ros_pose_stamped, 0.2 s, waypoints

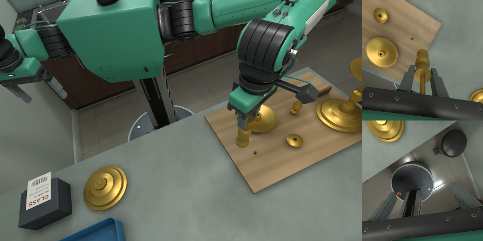R 349 -201 268, 0 0 -100, 0 -100 0, 110. L 489 385 234, 0 0 -100, 63 -78 0, 31. Camera 771 264 642, -59 -9 -80, 3 99 -13
right_pose: {position: {x: 0.3485, y: -0.2010, z: 0.2675}, orientation: {x: -1.000, y: 0.000, z: 0.002, w: 0.002}}
right_gripper: {position: 0.1100}
left_pose: {position: {x: 0.4886, y: 0.3854, z: 0.2339}, orientation: {x: -0.943, y: -0.334, z: 0.000, w: 0.001}}
left_gripper: {position: 0.0314}

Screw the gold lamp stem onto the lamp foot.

right_pose: {position: {x: 0.3485, y: -0.2014, z: 0.2673}, orientation: {x: -1.000, y: 0.000, z: 0.002, w: 0.002}}
left_pose: {position: {x: 0.4965, y: 0.3266, z: 0.2402}, orientation: {x: -0.924, y: -0.382, z: 0.001, w: 0.001}}
left_gripper: {position: 0.0001}
